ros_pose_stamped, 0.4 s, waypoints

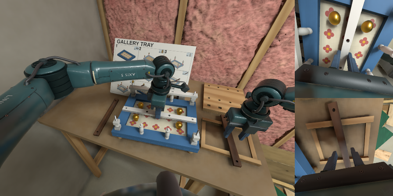R 426 -277 54, 1 0 -100, -9 -100 0, 42. L 480 11 78, 0 1 -100, -100 10 0, 21. Base. Head 7 41. Camera 113 11 482, 75 10 -66, 13 -99 0
right_pose: {position: {x: 0.4259, y: -0.2771, z: 0.0543}, orientation: {x: -0.999, y: 0.044, z: -0.003, w: 0.002}}
right_gripper: {position: 0.0424}
left_pose: {position: {x: 0.4803, y: 0.0114, z: 0.0776}, orientation: {x: -0.671, y: 0.741, z: 0.002, w: 0.002}}
left_gripper: {position: 0.0212}
base: {forward: 0.0000, left: 0.0000, turn_left: 0.000}
head: {pan: 0.128, tilt: 0.720}

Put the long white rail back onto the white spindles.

left_pose: {position: {x: 0.4741, y: 0.0126, z: 0.1066}, orientation: {x: -0.671, y: 0.741, z: 0.002, w: 0.002}}
left_gripper: {position: 0.0115}
head: {pan: 0.130, tilt: 0.720}
